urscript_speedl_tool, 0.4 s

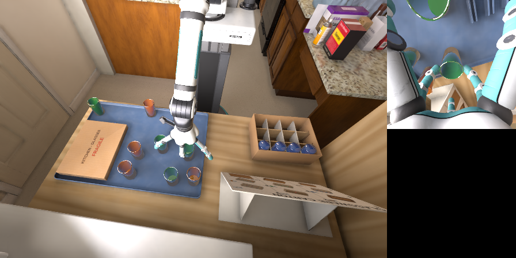R -22 655 356, 0 100 0, 99 0 10, 158, tips 0 -118 127, 111 -36 129, 21 28 153, -69 95 129, -33 -11 152. Base. Camera 1552, 1 83 56, 100 -2 0

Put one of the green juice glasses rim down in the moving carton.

speedl(in_tool([0.001, 0.000, -0.148, 0.00, 0.00, 0.00]), a=5)
rq_move(0)
set_thumb([0.000, 0.000, 0.000])
set_index([0.000, 0.000, 0.000])
set_middle([0.000, 0.000, 0.000])
set_ring([0.000, 0.000, 0.000])
set_little([0.000, 0.000, 0.000])
set_base([0.000, 0.000, 0.000])
